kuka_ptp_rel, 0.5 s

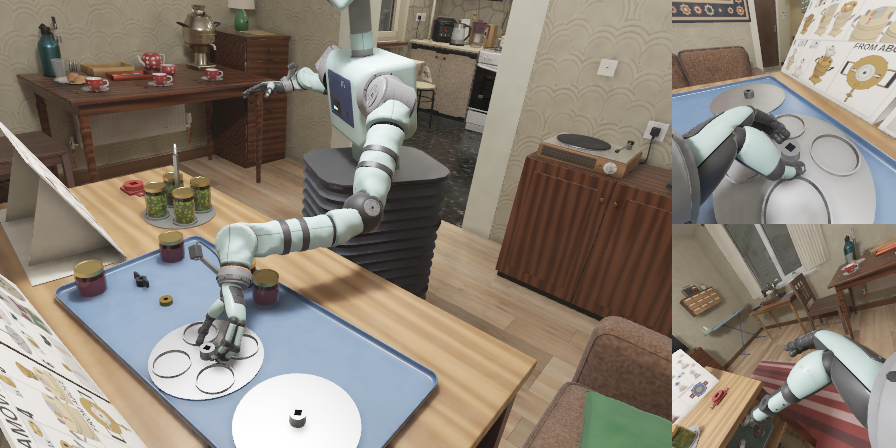R joints -48 28 53 138 109 -39 59, 274 -445 223, 72 63 -29, 63 -77 -11, 81, tips 13 -10 103, 18 89 104, 3 90 105. L joints 31 42 1 66 14 -85 154, 569 620 25, 61 27 -74, 40 -92 0, 38, tips 13 -14 104, 18 -65 105, 3 -65 105. Torso joints 193. Base. Camera 617 1276 607, -34 -82 -45, -94 34 8

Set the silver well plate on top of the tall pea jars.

R: PTP_REL {A1 0.02, A2 0.06, A3 -0.03, A4 -0.01, A5 -0.09, A6 0.03, A7 0.08}
L: PTP_REL {A1 0.05, A2 -0.01, A3 -0.03, A4 -0.09, A5 -0.02, A6 0.03, A7 -0.01}
L: GRIP(6.7)
L: SET_thumb({thumb_x 1.0, thumb_y -14.6, thumb_z -2.8})
L: SET_index({index_x 0.1, index_y 11.1, index_z -1.9})
L: SET_middle({middle_x 0.2, middle_y 7.3, middle_z -1.0})
